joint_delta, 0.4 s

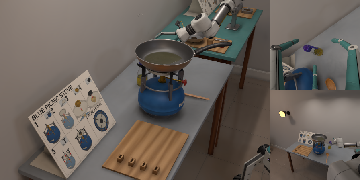R joints 65 64 -93 97 15 -51 -98, 726 -474 200, 72 -29 -63, -64 8 -77, 139, tips 0 -75 200, 66 38 200, -66 38 200. Torso joints 429. Base. Camera 1377 1233 1089, -25 -81 -53, -96 28 1

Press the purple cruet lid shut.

R522547503567556471460501t500498500i500500500m500500500 B500500500
